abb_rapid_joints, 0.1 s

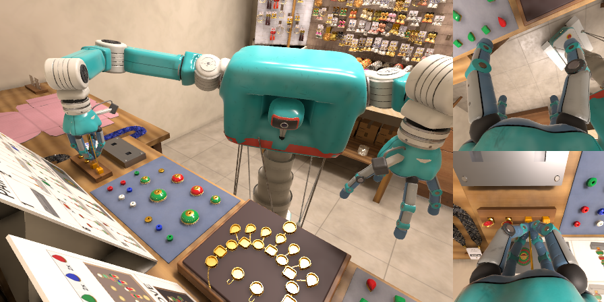R joints 57 93 -44 100 99 -93 4, 428 -485 51, 1 0 -100, 94 34 1, 0, tips 0 -5 122, 6 0 123, 0 6 123, -5 0 122. L joints 92 55 -59 94 -80 105 -28, 485 202 120, -1 0 -100, 0 -100 0, 126, tips 0 73 123, 73 0 123, 0 -73 123, -73 0 123. Torso joints 314. Base. Camera 893 -2 431, -83 -20 -53, -25 97 3
T_ROB_R: MoveAbsJ [57.1,93.4,-44.0,100.5,99.2,-93.3,3.8], vmax, fine, tool0;
T_ROB_R: g_MoveTo 0.0;
T_ROB_R: Set_thumb [0.0,-4.6,122.3];
T_ROB_R: Set_index [6.0,0.0,122.7];
T_ROB_R: Set_middle [0.0,6.2,123.4];
T_ROB_R: Set_ring [-4.8,0.0,122.0];
T_ROB_L: MoveAbsJ [92.1,54.7,-58.6,94.5,-80.4,105.1,-28.5], vmax, fine, tool0;
T_ROB_L: g_MoveTo 126.1;
T_ROB_L: Set_thumb [0.0,72.7,123.1];
T_ROB_L: Set_index [72.8,0.0,123.1];
T_ROB_L: Set_middle [0.0,-72.8,123.1];
T_ROB_L: Set_ring [-72.8,0.0,123.1];
Set_torso [313.9];
Set_base [0.0,0.0,0.0];

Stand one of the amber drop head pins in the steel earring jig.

T_ROB_R: MoveAbsJ [58.0,93.6,-43.5,100.2,99.7,-94.6,3.7], vmax, fine, tool0;
T_ROB_R: Set_thumb [0.0,2.8,117.9];
T_ROB_R: Set_index [-6.0,0.0,115.2];
T_ROB_R: Set_middle [0.0,-8.5,114.6];
T_ROB_R: Set_ring [6.3,0.0,114.8];
T_ROB_L: MoveAbsJ [92.1,54.7,-58.6,94.5,-80.4,105.0,-28.5], vmax, fine, tool0;
Set_base [-0.1,0.0,0.0];
